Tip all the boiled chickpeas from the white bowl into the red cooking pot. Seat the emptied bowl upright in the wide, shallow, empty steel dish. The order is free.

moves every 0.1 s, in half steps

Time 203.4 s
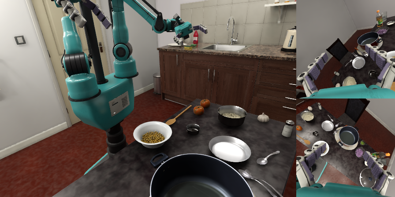C524 R462500386557578473469490405116e393464504 L552524471519521404406533489116e455455540

R497498501 L497496501
R497500501 L497500501
R497508501e500510500 L497508501e502510501
R497520501e500524500 L497520501e502524501
R497534501e500538500 L499532502e500538500
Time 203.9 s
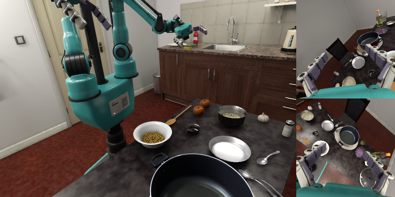C524 R462502385557578473469490405116e393466504 L552526471519521404406533489116e455456540

R497544501e500546500 L497544501e502546501
R497554501e499550502 L497554501e509550499
R499560502e499552502 L497560501e512552498
R499556502e499552502 L497556501e509552499
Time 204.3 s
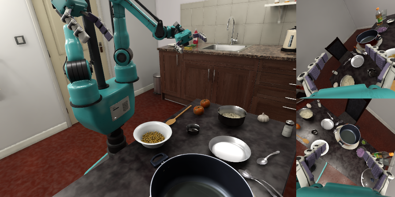C524 R462511385557578473469490405116e393474504 L552535471519521404406533489116e456464540

R497550501e500552500 L497550501e504552500
R497548501e500552500 L497548501e500552500
R497550501e500552500 L497548501e502552501
R497552501e500552500 L499550502e504552500
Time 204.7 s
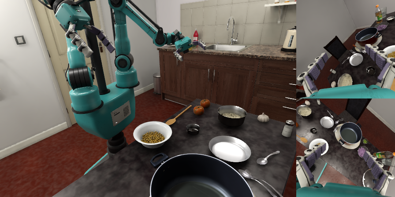C524 R462520386557578473469490405116e393483504 L552545471519521404406533489116e457473540

R497548501e500552500 L499548502e502552501
R497548501e500552500 L499550502e502552501
R497546501e500552500 L497546501e500552500
R497548501e500552500 L497548501e500552500
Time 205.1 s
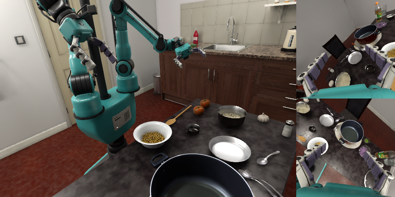C524 R462529385557578473469490405116e393492504 L552554471519521404406533489116e457482540

R497548501e500552500 L498548499e500552500
R497550501e500552500 L498548499e500552500
R499550502e500552500 L497550501e502552501
R499550502e500552500 L497550501e502552501
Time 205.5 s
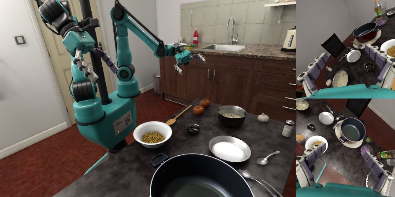C524 R462538385557578473469490405116e393501504 L552563471519521404406533489116e457491540

R497548501e500552500 L497548501e500552500
R497550501e500552500 L499548502e500552500
R497548501e500552500 L499548502e500552500
R497544501e500552500 L497544501e496552500
